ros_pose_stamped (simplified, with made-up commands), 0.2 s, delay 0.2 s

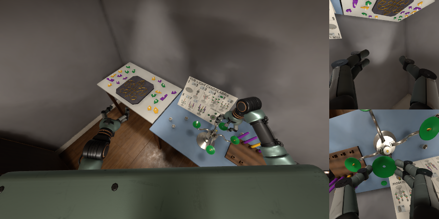R 398 -381 1041, 1 2 -100, 75 66 2, 48, tips 0 -34 145, 12 31 146, -12 31 146. L 452 243 1176, 96 -8 -25, 13 98 17, 68, tips 0 43 146, 12 -41 147, -12 -42 147. Base. Camera 123 -2 1683, 54 -1 -84, -2 -100 0
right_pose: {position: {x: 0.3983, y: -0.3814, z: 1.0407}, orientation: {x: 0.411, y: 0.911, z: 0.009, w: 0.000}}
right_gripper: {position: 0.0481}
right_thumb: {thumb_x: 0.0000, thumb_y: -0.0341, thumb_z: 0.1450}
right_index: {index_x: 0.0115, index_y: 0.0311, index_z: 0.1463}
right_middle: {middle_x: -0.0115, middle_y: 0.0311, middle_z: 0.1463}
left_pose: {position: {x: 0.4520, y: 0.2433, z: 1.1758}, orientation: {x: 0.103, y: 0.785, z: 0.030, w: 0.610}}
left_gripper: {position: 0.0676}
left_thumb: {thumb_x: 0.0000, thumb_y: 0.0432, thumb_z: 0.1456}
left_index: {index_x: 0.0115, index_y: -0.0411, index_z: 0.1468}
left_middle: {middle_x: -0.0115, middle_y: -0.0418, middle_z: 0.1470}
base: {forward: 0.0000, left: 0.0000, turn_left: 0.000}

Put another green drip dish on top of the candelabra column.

right_pose: {position: {x: 0.4102, y: -0.3793, z: 1.0412}, orientation: {x: 0.453, y: 0.891, z: 0.012, w: 0.005}}
right_gripper: {position: 0.0332}
right_thumb: {thumb_x: 0.0000, thumb_y: -0.0209, thumb_z: 0.1423}
right_index: {index_x: 0.0115, index_y: 0.0213, index_z: 0.1443}
right_middle: {middle_x: -0.0115, middle_y: 0.0203, middle_z: 0.1443}
left_pose: {position: {x: 0.4509, y: 0.2429, z: 1.1762}, orientation: {x: 0.103, y: 0.785, z: 0.029, w: 0.611}}
left_gripper: {position: 0.0678}
left_thumb: {thumb_x: 0.0000, thumb_y: 0.0435, thumb_z: 0.1455}
left_index: {index_x: 0.0115, index_y: -0.0414, index_z: 0.1469}
left_middle: {middle_x: -0.0115, middle_y: -0.0421, middle_z: 0.1470}
base: {forward: 0.0002, left: 0.0001, turn_left: 0.001}
